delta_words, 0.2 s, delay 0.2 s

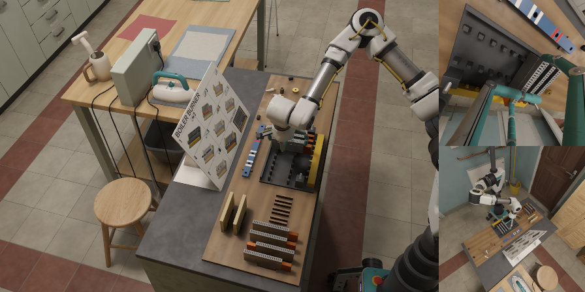R 163 1119 972, 13 95 28, 28 -30 91, 122, tips 0 53 154, 65 36 201, -65 37 201. Base. Camera 1202, -6 74 67, 100 7 0

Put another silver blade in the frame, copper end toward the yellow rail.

R left 1 down 9 tipaway 0 close 15t500500500i495498500m505499501 B500500500
